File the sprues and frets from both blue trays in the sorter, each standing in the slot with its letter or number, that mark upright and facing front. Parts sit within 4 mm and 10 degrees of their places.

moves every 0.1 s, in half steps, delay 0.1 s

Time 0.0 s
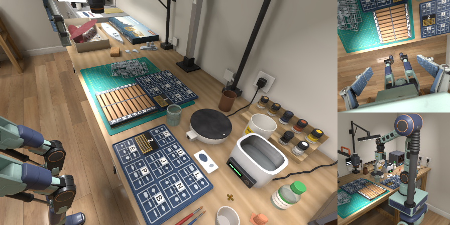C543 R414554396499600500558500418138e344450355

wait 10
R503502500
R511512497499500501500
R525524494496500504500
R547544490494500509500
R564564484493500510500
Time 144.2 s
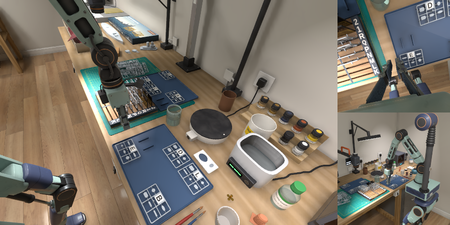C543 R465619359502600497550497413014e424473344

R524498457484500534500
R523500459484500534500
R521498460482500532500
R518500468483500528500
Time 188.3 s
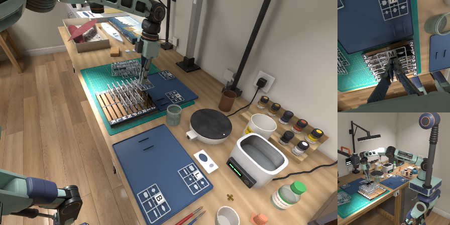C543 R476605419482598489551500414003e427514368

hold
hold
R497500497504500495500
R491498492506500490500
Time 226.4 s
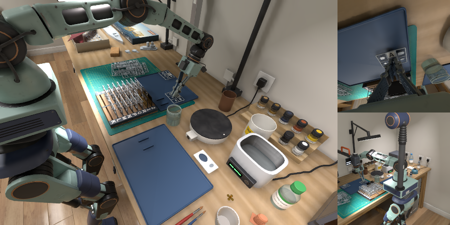C543 R516628428460589477550501414003e471531407

R500428500
R500418500
R500422500
R500444500
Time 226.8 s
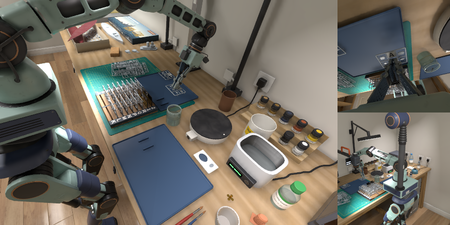C543 R516612428461589478550501414003e469519407

R500464500
R498484499
hold
hold
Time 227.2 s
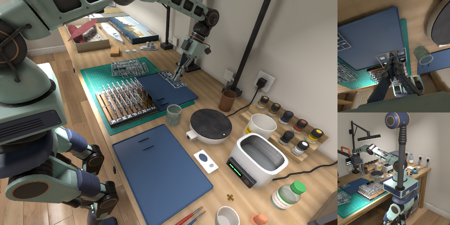C543 R516605428460589478550501414003e468516406

hold
B499498500
B496493500
B492487500
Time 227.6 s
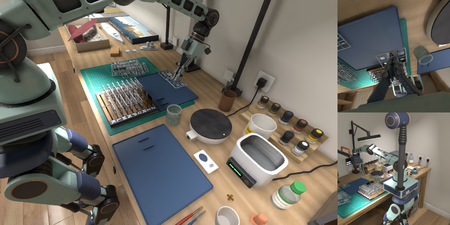C543 R516605427460589477550500414003e468516405

B487480500
B484475499
B481470499
B480468499
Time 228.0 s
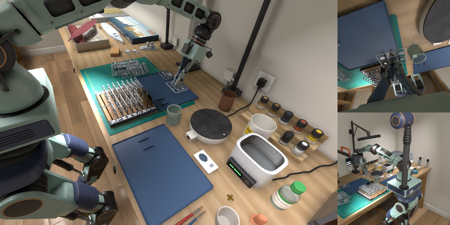C543 R516605417460589477550500414003e468516397

B479466500
B479467500
B480469499
B482472499
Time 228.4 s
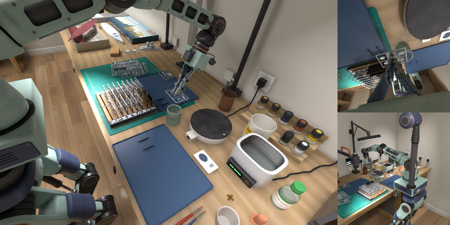C543 R515605397460589478550501413003e468516375

B485477500
B489482500
B493489500
hold
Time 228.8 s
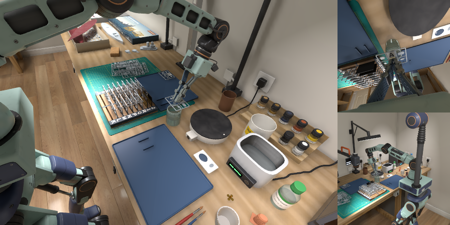C543 R515605387460589478550501413003e468516366

hold
hold
hold
hold
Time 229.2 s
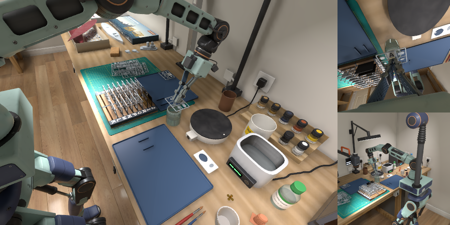C543 R515605388460589478550500413003e468516366

hold
R490500502503500497500
R478498504509502492500
R458496509515504486500
R444496510521504481500
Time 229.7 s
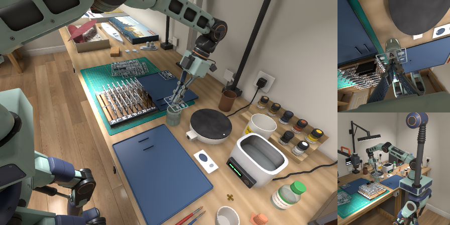C543 R512605388464591482549502413003e462504367

R429496512524504478500
R416496512525506477500
R410498515525508477500
R409500514527508475500
